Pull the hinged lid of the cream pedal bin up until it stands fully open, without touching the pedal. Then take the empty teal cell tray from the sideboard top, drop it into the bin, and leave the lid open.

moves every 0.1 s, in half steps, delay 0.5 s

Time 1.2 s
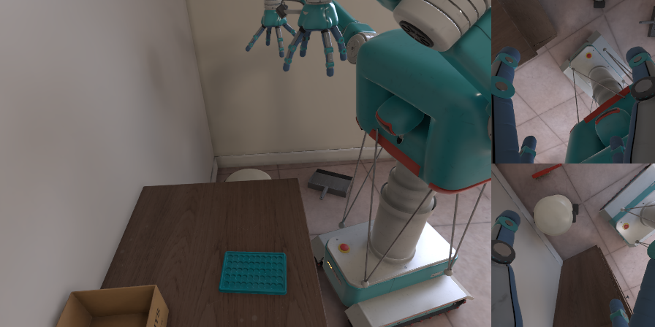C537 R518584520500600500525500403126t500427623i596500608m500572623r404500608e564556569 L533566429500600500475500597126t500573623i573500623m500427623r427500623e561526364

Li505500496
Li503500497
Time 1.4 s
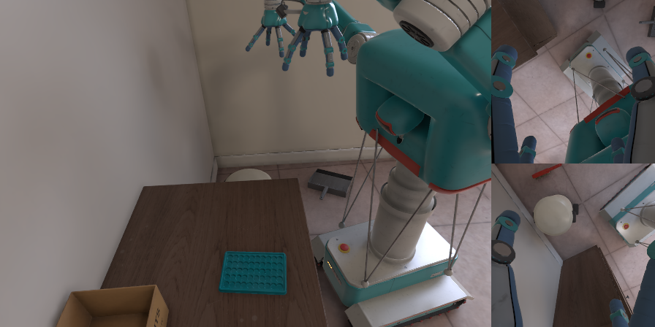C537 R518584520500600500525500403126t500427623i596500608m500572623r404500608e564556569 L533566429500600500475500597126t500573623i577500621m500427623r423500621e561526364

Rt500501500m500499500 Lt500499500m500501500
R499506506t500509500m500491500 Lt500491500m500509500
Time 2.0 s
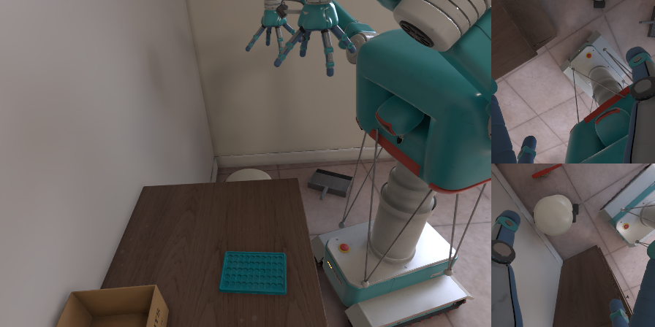C537 R518584520500600500525500403126t500427623i596500608m500572623r404500608e564556569 L533566429500600500475500597126t500573623i595500609m500427623r404500609e561526364

R489570541508468487500t500505500m500490500e511506505 Lt500495500m500511500
R493570539510466485500t500506500m500495500 Lt500495500m500511500
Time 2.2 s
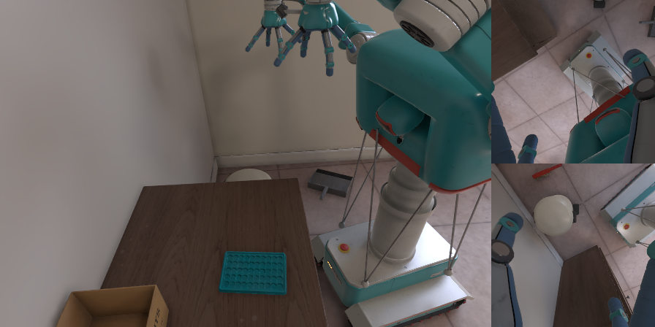C537 R517585521500600500525500403120t500433624i596500608m500567624r404500608e564557570 L533566429500600500475500597121t500567624i596500608m500433624r404500609e561526364

R496568538510466485500t500507500m500496500 Lt500494499m500511497
R496564536510466485500t500501501i499500501m500492500r501500501 Lt500492499m500511494
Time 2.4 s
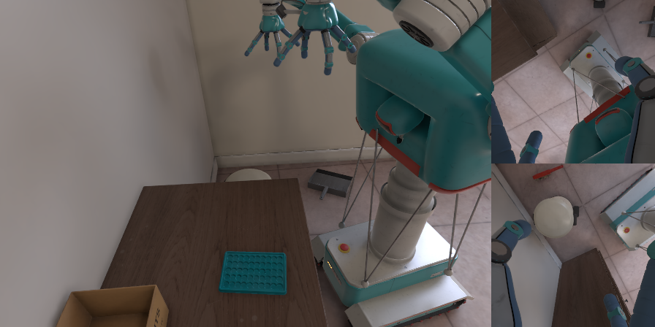C537 R516590524502600501529500404106t500440623i596500608m500560624r404500608e562562571 L533566429500600500475500597107t500560624i596500608m500440623r404500609e561526364

R498562534508466485500t500512500i496500503m500475496r504500503 Lt500492500m500512491
R500560532508466485500t500502500i500500499m500501500r500500499e493490495 Lt500492499m500513491
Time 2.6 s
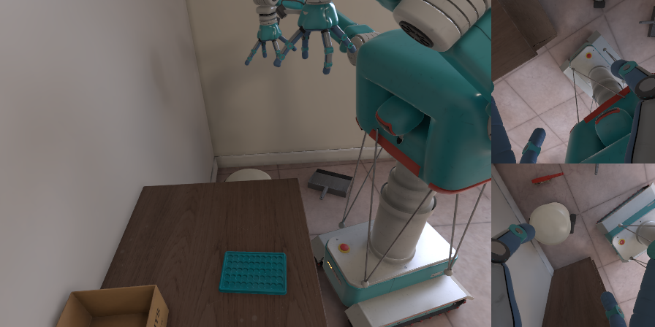C537 R515600529508600505542501409094t500445623i596500608m500552623r404500608e564564572 L533566429500600500475500597094t500555624i596500608m500448624r404500609e561526364

R502558530510468485500t500500499i501500499r499500499e488520503 Lt500493497m500512493
R503558529510466487500e481550506 Lt500491493m500511496
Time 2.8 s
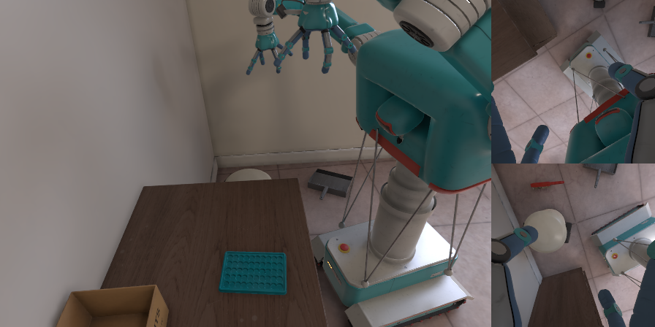C537 R515605533512599509550502414089t500448623i596500608m500550623r404500608e564564572 L533566429500600500475500597087t500553624i596500608m500453623r404500609e561526364

R503558527510466485500e483550506 Lt500489490m500509498
R505556525508466485500 L502496500t500488491
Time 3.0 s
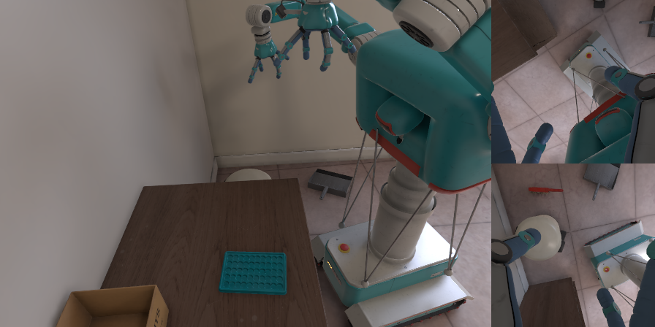C537 R514613537516598514561501421083t500449624i596500609m500546623r404500609e564563572 L533566429500600500475500597074t500548623i596500608m500461619r404500609e561526364

R505554523508468485500 Lt500491495m500505500
R507556523510466483500 Lt500493498m500505500
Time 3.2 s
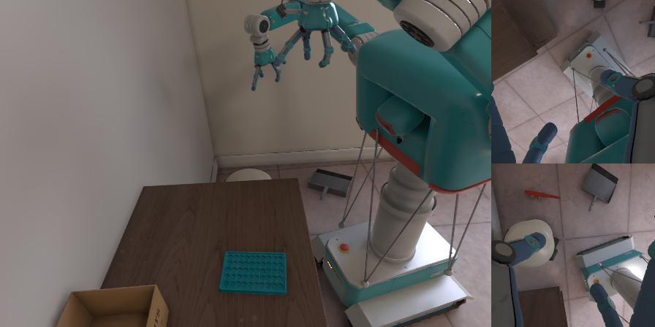C537 R514621541521596521573499431077t500453624i595500609m500543623r405500609e563563571 L533566429500600500475500597058t500542622i596500608m500471613r404500609e561526364

R506554521510466485500 Lt500495499
R506554519510466485500 Lt500495500
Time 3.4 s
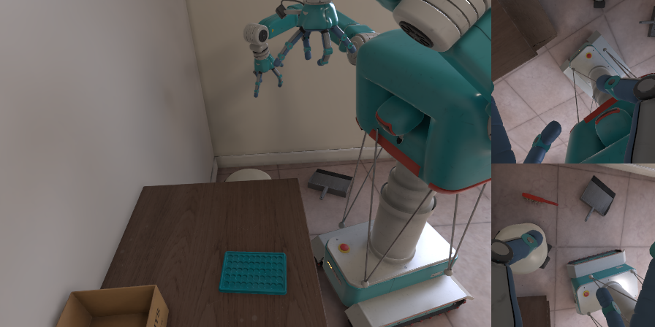C537 R515627544523594527581497441083t500451623i596500608m500548623r404500608e561569572 L533566429500600500475500597045t500535616i596500608m500476611r404500609e561526364

R508554517510466485500 Lt500493500
R508554515510466485500 Lt500495500
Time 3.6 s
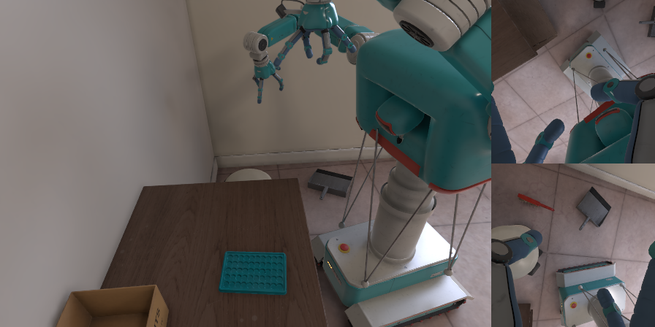C537 R515632546524592531586495449084t500451623i596500608m500548623r404500608e560571572 L533566429500600500475500597037t500529612i596500608m500479611r404500609e561526364

R509554513508466485500 Lt500496500
R509554511508468485500 Lt500499499m500504498
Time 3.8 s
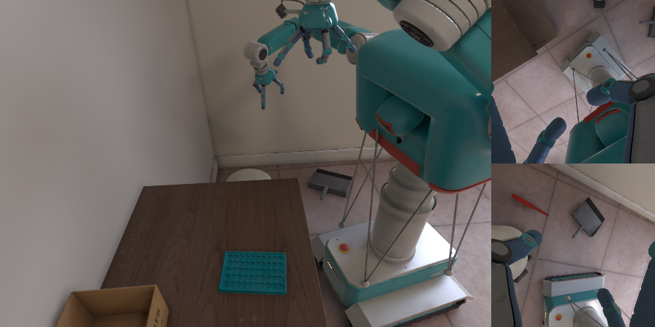C537 R516638548526589537591491460084t500451623i596500608m500549623r404500608e559576572 L533566429500600500475500597031t500525611i596500608m500481611r404500609e561526364

R509554509510468485500 Lt500496497i499500502m500509495r504500503
R509554507510466485500 Lt500499499i500500501m500502499r500500501
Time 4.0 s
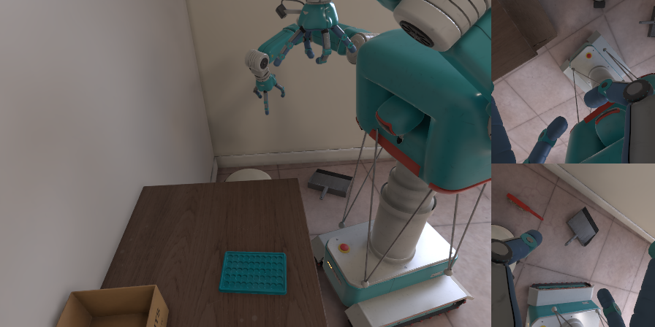C537 R516644550525586544595487472084t500451623i596500608m500549623r404500608e558581572 L533566429500600500475500597026t500522611i596500608m500483611r404500609e561526364

R510554503508466485500e489528491 Lt500500501m500497502r499500499
R510556499508466485500e483522488
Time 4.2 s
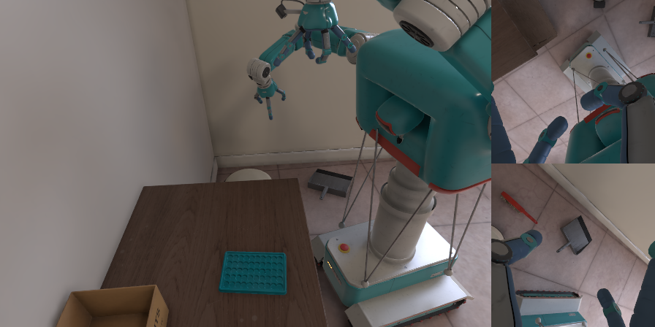C537 R517650552524583550597482483084t500451623i596500608m500549623r404500608e557585572 L533566429500600500475500597022t500519611i596500608m500483611r404500609e561526364

R508556497510466485500e482528486
R509554495510466485500
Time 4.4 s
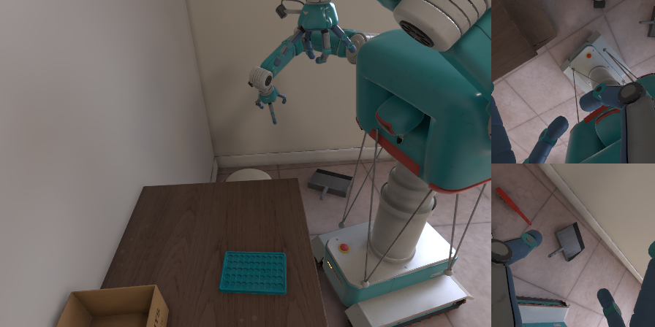C537 R518656553523580555597477494084t500451623i596500608m500549623r404500608e556589571 L533566429500600500475500597020t500518610i596500608m500485610r404500609e561526364

R509554491508466485500 Li500500499
R510554485508466485500e486542478
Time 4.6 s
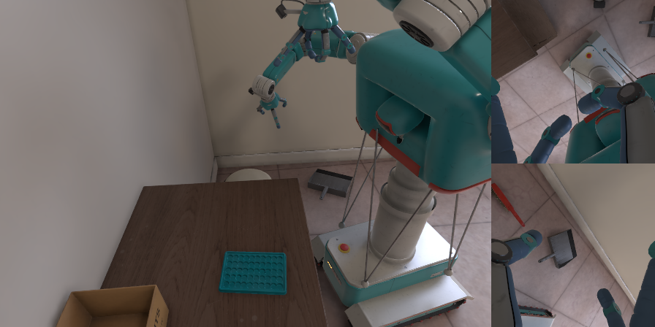C537 R518662554520577561596471506084t500451623i596500608m500549623r404500608e555594571 L533566429500600500475500597015t500516609i596500609m500488608r406500610e561526364

R509554479510468485500e475534473 Li501500499
R507554475510468485500e466528468
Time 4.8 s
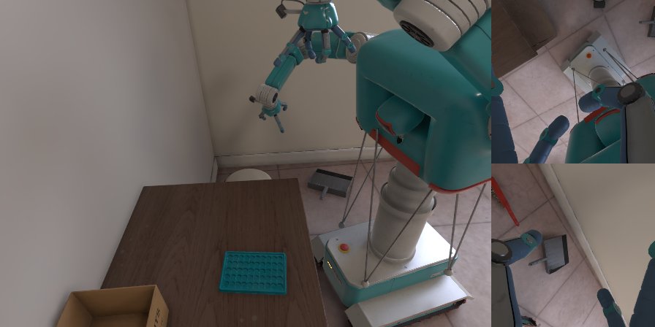C537 R519670553515573566591464520084t500451623i596500608m500549623r404500608e553598569 L533566429500600500475500597019t500517611i596500609m500484611r404500609e561526364

R507554473508466483500e464528465 Li502500498
R508550469508466483500e462528461 Li503500497
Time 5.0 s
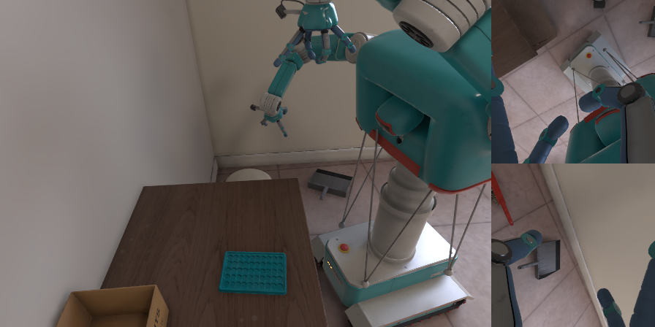C537 R520674553511571570587459527084t500451623i596500608m500549623r404500608e552600568 L533566429500600500475500597020t500517611i596500609m500484611r404500608e561527364

R508548465508466485500e461528455
R507548461508466485500e458528447 Li502500498
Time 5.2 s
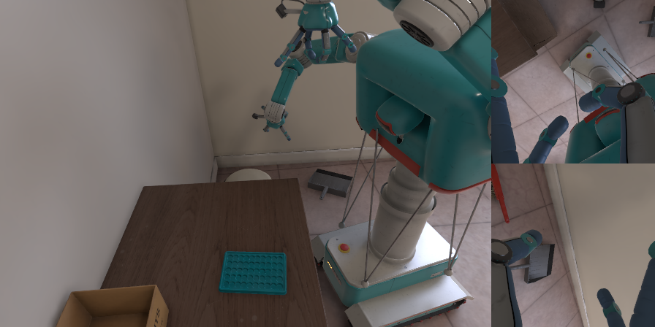C537 R521682550505567574579452538084t500451623i596500608m500549623r404500608e549606564 L533565429500600500475500597020t500517611i594500611m500484611r404500608e561526364

R505548456508466485500e459530441
R504548452508468485500e459532435
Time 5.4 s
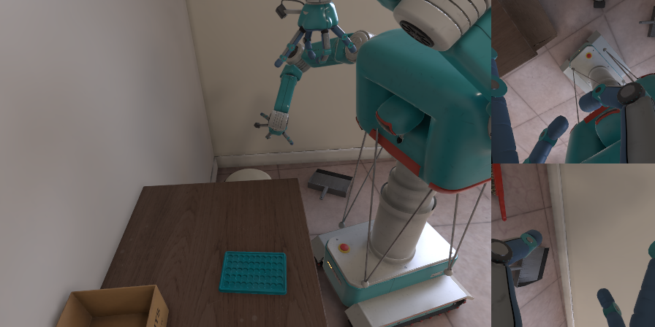C537 R521686548501565576573447544084t500451623i596500608m500549623r404500608e547608562 L533566429500600500475500597020t500517611i594500610m500484611r404500608e561526364

R504546450508468483500e460532427
R502546448508466483500e463530421 Li502500498
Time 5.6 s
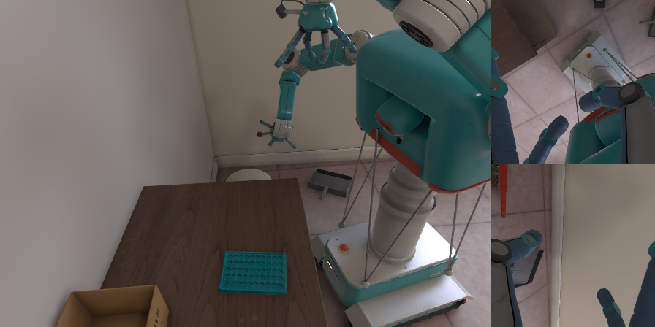C537 R522692545495563578563442551084t500451623i596500608m500549623r404500608e543611558 L533566429500600500475500597020t500517611i594500611m500484611r404500608e561527364

R503546444508466485500e466532413
R501548440508466485500e478538413
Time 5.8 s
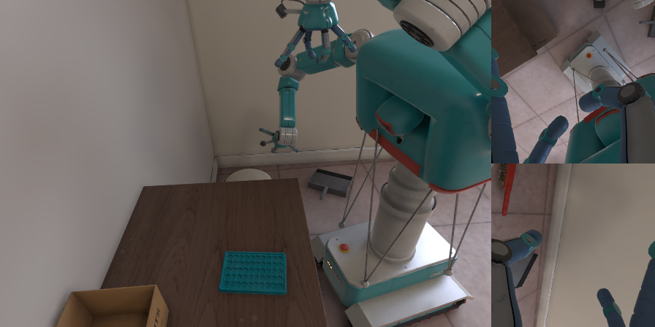C537 R522697540489561579553437557084t500451623i596500608m500549623r404500608e539613553 L533565429500600500475500597020t500517611i593500611m500484611r404500608e561526364

R500550436508466485500 Li502500498
R496552431508468485500 Li504500496
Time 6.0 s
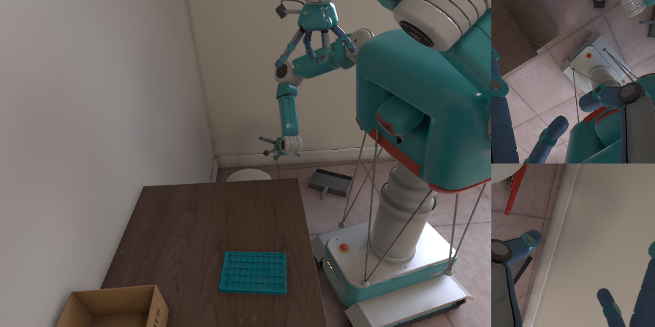C537 R523702535482559579542432560084t500451623i596500608m500549623r404500608e534617546 L533566429500600500475500597020t500517611i593500612m500484611r404500608e561526364

R496556429508470485500
R494556435505478489500
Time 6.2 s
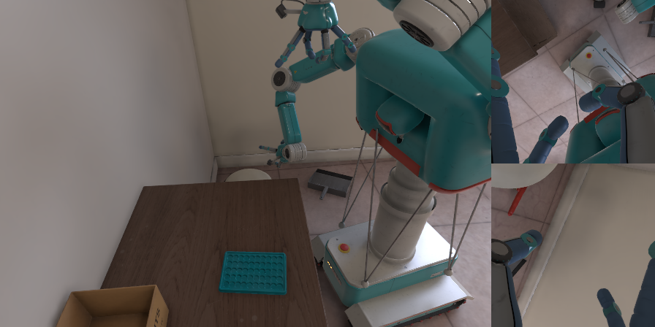C537 R523709528474557578526427563084t500451623i596500608m500549623r404500608e529622533 L533566429500600500475500597020t500517611i592500612m500484611r404500608e561526364

R492550447503488494500
R490542465
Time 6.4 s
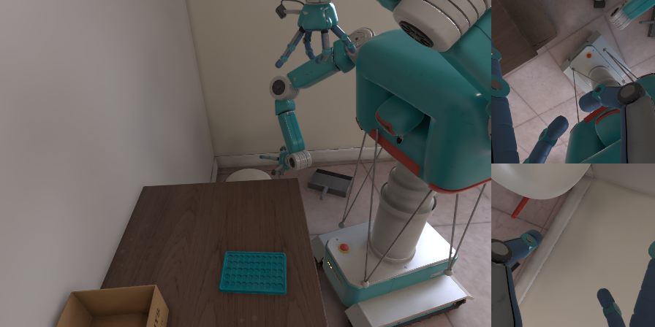C537 R522714521467556576514424563084t500451623i596500608m500549623r404500608e528626524 L533566429500600500475500597020t500517611i592500613m500484611r404500608e561526364

R488530480
R493518493
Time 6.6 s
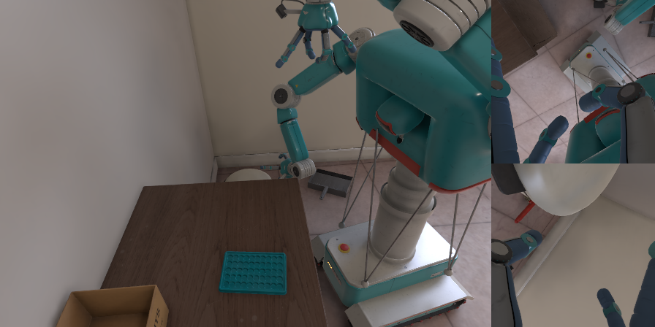C537 R522719515463556574505422562084t500451623i596500608m500549623r404500608e528629520 L533566429500600500475500597020t500517611i592500613m500484611r404500608e561526364

hold
hold
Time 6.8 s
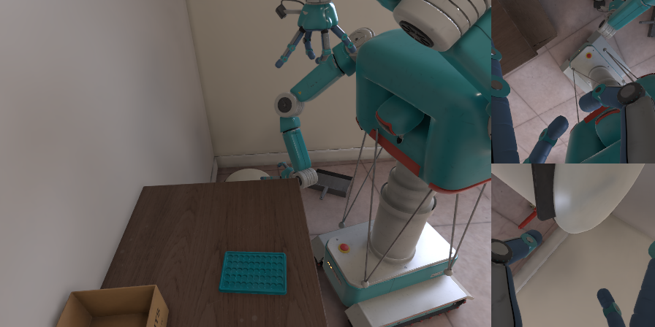C537 R521725509460556573498420560084t500451623i596500608m500549623r404500608e530634512 L533566429500600500475500597020t500517611i592500612m500484611r404500608e561526364

hold
hold
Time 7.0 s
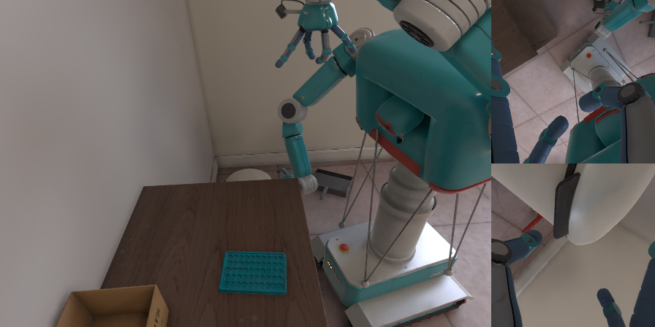C537 R520730505459556572497420560084t500451623i596500608m500549623r404500608e533638507 L533566429500600500475500597020t500517611i592500612m500484611r404500608e561526364

hold
R500496502 L504496500
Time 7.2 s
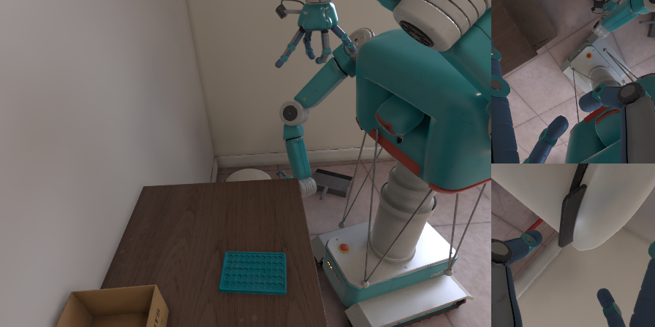C537 R519731505459556572497420560084t500451623i596500608m500549623r404500608e534639505 L533566429500600500475500597020t500517611i592500612m500484611r404500608e561526364

L504494500
R500496500
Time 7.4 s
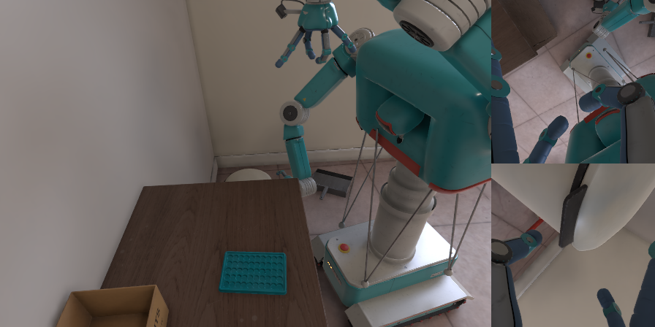C537 R519731505459556572497420560084t500451623i596500608m500549623r404500608e534639505 L533566429500600500475500597020t500517611i592500612m500484611r404500608e561526364

hold
hold
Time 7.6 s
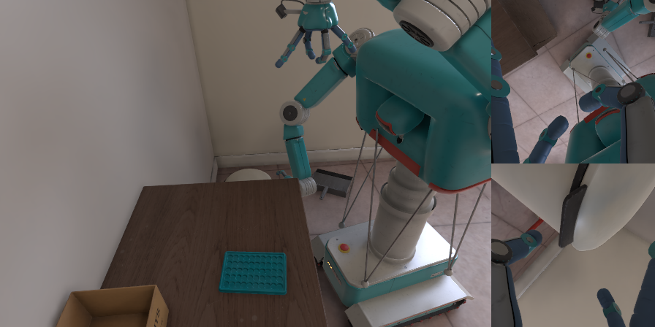C537 R519731505459556572497420560084t500451623i596500608m500549623r404500608e534639505 L533566429500600500475500597020t500517611i592500612m500484611r404500608e561526364

R492506503
R481516506
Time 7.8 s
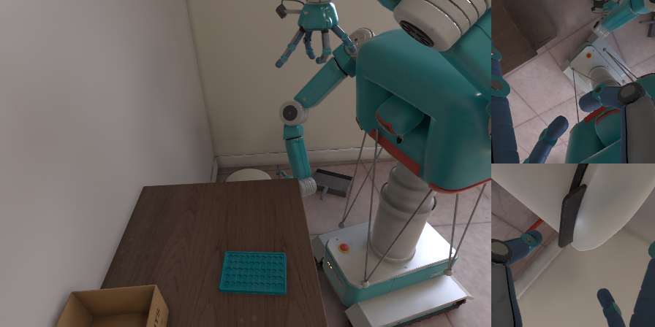C537 R519731505459556572497420561084t500451623i596500608m500549623r404500608e534639505 L533565429500600500475500597020t500517611i592500612m500484611r404500608e561526364

R477514509
R475508511
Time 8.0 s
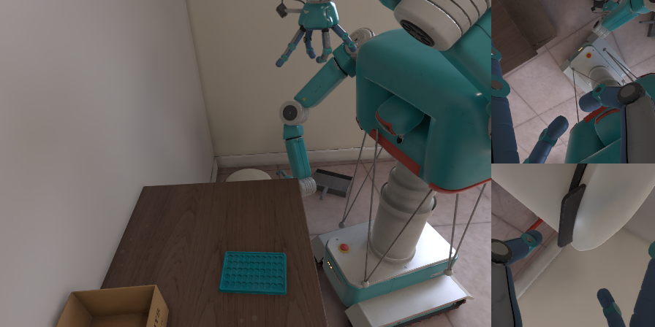C537 R519731505459556572497420560084t500451623i596500608m500549623r404500608e534639505 L533565429500600500475500597020t500517611i592500612m500484611r404500608e561526364

R476502513
R480496512
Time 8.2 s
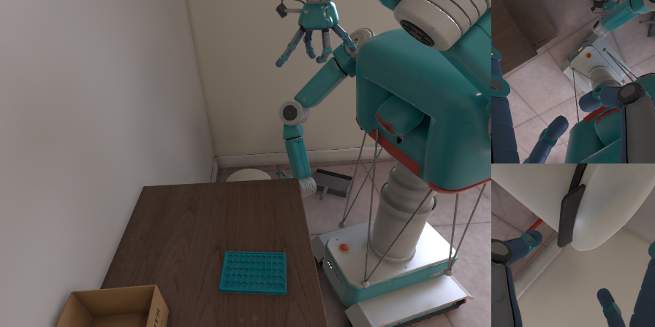C537 R519731505459556572497420561084t500451623i596500608m500549623r404500608e534639505 L533565429500600500475500597020t500517611i592500612m500484611r404500608e561526364

R487488509
R491482505
